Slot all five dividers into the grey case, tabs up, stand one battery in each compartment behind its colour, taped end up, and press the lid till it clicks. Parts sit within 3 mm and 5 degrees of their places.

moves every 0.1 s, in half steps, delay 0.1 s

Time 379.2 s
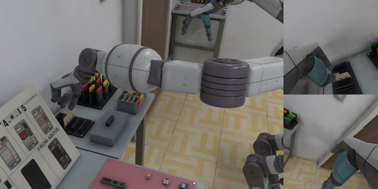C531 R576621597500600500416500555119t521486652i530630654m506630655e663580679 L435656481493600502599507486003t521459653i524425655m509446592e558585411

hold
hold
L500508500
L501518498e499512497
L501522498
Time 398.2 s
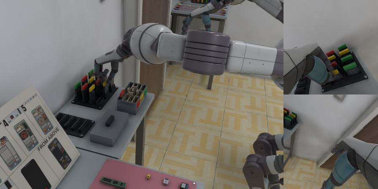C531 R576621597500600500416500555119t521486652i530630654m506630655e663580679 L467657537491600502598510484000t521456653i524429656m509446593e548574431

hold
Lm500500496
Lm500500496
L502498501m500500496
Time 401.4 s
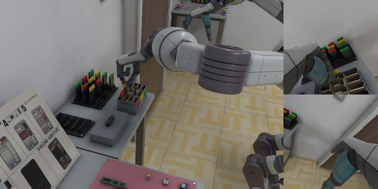C531 R576621597500600500416500555119t521486652i530630654m506630655e663580679 L491654528489599501598511485000t522455652i524430654m509444579e557578415

L500516500
L500514500
L500510500
hold
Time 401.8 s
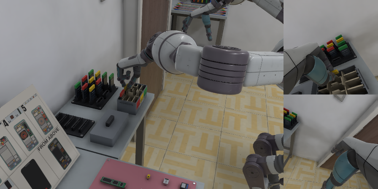C531 R576621597500600500416500555119t521486652i530630654m506630655e663580679 L491658528489599501598511484000t521455652i524430654m509444579e557578415

L501502498
hold
Lt501496499i501505498
L500504500t500499500i500502500
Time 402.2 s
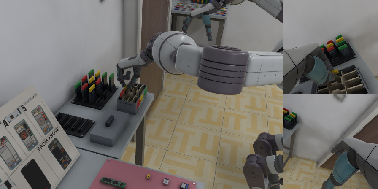C531 R576621597500600500416500555119t521486652i530630654m506630655e663580679 L491658528489599501598511485000t522455652i524429655m509444579e557579415

Lt500501500i500499500
hold
Lt500501500i500499500
Lt500501500i500499500
L500498500t500504500i499497500
L500488500t500505500i499496499
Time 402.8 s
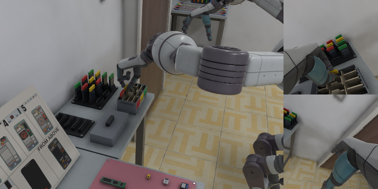C531 R576621597500600500416500555119t521486652i530630654m506630655e663580679 L491658528489599501598511485000t521456652i524428655m509444579e557579415

L500478500i499497500e503504495
L497468501501502498500i500497500m500502504
L494464508t500500501i500499501m500501514
L475462530501502498500t500498500i500502499m500501512
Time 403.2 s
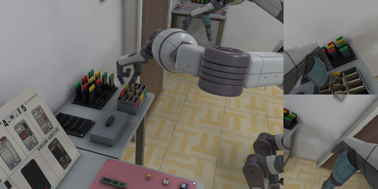C531 R576621596500600500416500555119t521486652i530630654m506630655e663580679 L491652529490599502598510484006t521461652i524423655m509446585e558578414

L457470554t500501501i499500500m500499508
L443482574t500500501i500499500
L436496582i500499501
L438506578500500500500
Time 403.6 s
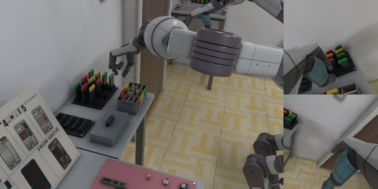C531 R576621597500600500416500555119t521486652i530630654m506630655e663580679 L480648543491600502598509483006t521461654i524423655m509445593e550569430

L446512567
L466520543
L484524521
L495518504e494514503
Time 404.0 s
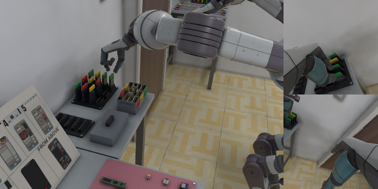C531 R576621597500600500416500555119t521486652i530630654m506630655e663580679 L472652553491600501598509483005t521460654i524424655m509445593e545567443

hold
hold
hold
L500510500
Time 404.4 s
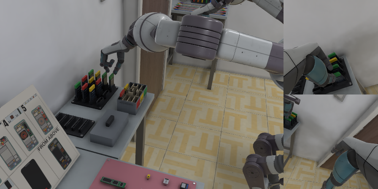C531 R576621597500600500416500555119t521486652i530630654m506630655e663580679 L472652553491600502598510483005t521460654i524424655m509445593e545568443

L501518498
L501522498
L500518500t500496500i500503500
L500514500t500493500i500506500
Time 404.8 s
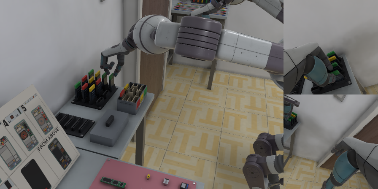C531 R576621597500600500416500555119t521486652i530630654m506630655e663580679 L472656553491600502598510483004t521459654i524424655m509445593e544570444

hold
Lt500493500i501506500
Lt500497499i500503499
Lt501494498i501507498m500500498
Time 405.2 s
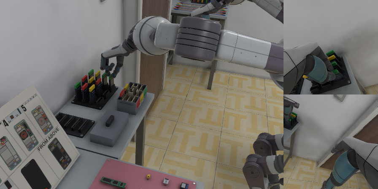C531 R576621597500600500416500555119t521486652i530630654m506630655e663580679 L472657553491600502598510483000t521454654i524428656m509445593e544570444

L500502500t501492497i502509497m500501496
hold
Lt501490497i501510497m500500496
Lt501491497m500500496
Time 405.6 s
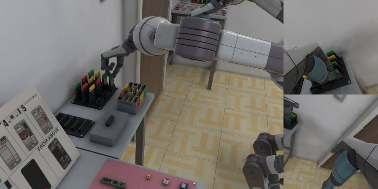C531 R576621597500600500416500555119t521486652i530630654m506630655e663580679 L472657553491600502598510483000t521454654i524429655m509446588e544570444

Li501509497m500500496
L500498500m500500496
L500482500
L500462500m500500496
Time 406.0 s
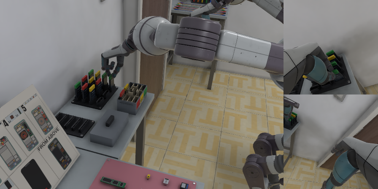C531 R576621597500600500416500555119t521486652i530630654m506630655e663580679 L472657553491600502598509483000t521454653i524430655m509446584e544570444

L500438500
L503418499m500499497
L509404496
L522404489
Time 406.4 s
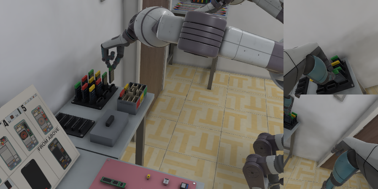C531 R576621597500600500416500555119t521486652i530630654m506630655e663580679 L473640552490600502598510483000t521454653i524430655m509445580e548564441

L553434474e526490451
L582468460
L591494453
L583506458500500500500
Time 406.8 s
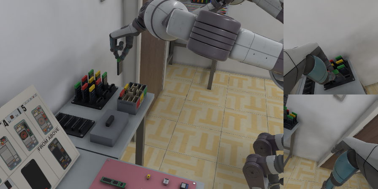C531 R576621597500600500416500555119t521486652i530630654m506630655e663581679 L487631545490599502598510483000t521454653i524430655m509445579e554563429

L555520473
L529528488
L508520498
L503508499
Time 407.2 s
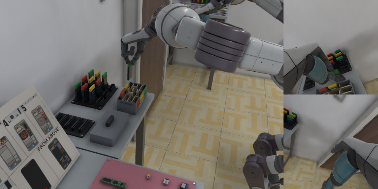C531 R576621597500600500416500555119t521486652i530630654m506630655e663580679 L495635541490599502598511483000t521454653i524430655m509445579e556566423

hold
hold
L500500500
hold
